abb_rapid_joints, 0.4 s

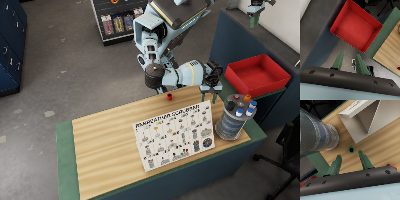R joints 113 49 -92 108 73 -90 107, 520 -271 185, 16 -17 -97, -74 -68 0, 53. L joints 143 65 -92 119 99 -93 47, 456 303 375, 25 -4 -97, -14 -99 0, 36. Torso joints 403. Base. Camera 781 -981 1084, -45 43 -78, 73 68 -5
T_ROB_R: MoveAbsJ [113.2,48.9,-91.7,108.0,73.5,-90.4,106.9], vmax, fine, tool0;
T_ROB_R: g_MoveTo 52.5;
T_ROB_L: MoveAbsJ [143.1,65.2,-92.5,119.2,99.2,-92.9,46.7], vmax, fine, tool0;
T_ROB_L: g_MoveTo 35.6;
Set_torso [403.3];
Set_base [0.0,0.0,0.0];

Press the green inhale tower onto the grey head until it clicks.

T_ROB_R: MoveAbsJ [104.2,49.9,-97.2,110.4,55.9,-78.4,95.8], vmax, fine, tool0;
T_ROB_L: MoveAbsJ [142.9,65.2,-92.6,119.3,99.2,-92.8,46.7], vmax, fine, tool0;
